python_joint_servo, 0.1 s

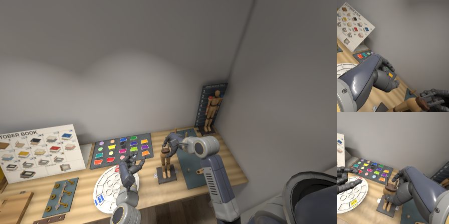R joints -12 1 9 117 22 -76 16, 437 -79 1074, 1 50 -87, 100 1 1, 27, tips 15 18 125, 15 76 126, 7 44 69, -10 41 61, -21 40 55. L joints 10 -29 -33 111 -72 -22 138, 428 50 1077, 72 -61 -34, -65 -76 0, 17, tips 15 -24 124, 15 -69 126, 6 -43 75, -10 -40 66, -22 -39 60. Torso joints 768. Base. Camera 113 -18 1634, 71 -16 -69, -21 -98 0
right.servo_j([-0.213, 0.016, 0.152, 2.040, 0.381, -1.328, 0.278])
right.gripper.move(0.027)
right.move_thumb(0.015, 0.018, 0.125)
right.move_index(0.015, 0.076, 0.126)
right.move_middle(0.007, 0.044, 0.069)
right.move_ring(-0.010, 0.041, 0.061)
right.move_little(-0.021, 0.040, 0.055)
left.servo_j([0.168, -0.512, -0.572, 1.943, -1.261, -0.389, 2.405])
left.gripper.move(0.017)
left.move_thumb(0.015, -0.024, 0.124)
left.move_index(0.015, -0.069, 0.126)
left.move_middle(0.006, -0.043, 0.075)
left.move_ring(-0.010, -0.040, 0.066)
left.move_little(-0.022, -0.039, 0.060)
torso.move(0.768)
base.move(0.000, 0.000, 0.000)

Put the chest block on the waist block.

right.gripper.move(0.028)
right.move_thumb(0.015, 0.017, 0.125)
right.move_middle(0.006, 0.044, 0.073)
right.move_ring(-0.010, 0.042, 0.063)
right.move_little(-0.022, 0.040, 0.058)
left.move_little(-0.021, -0.039, 0.060)
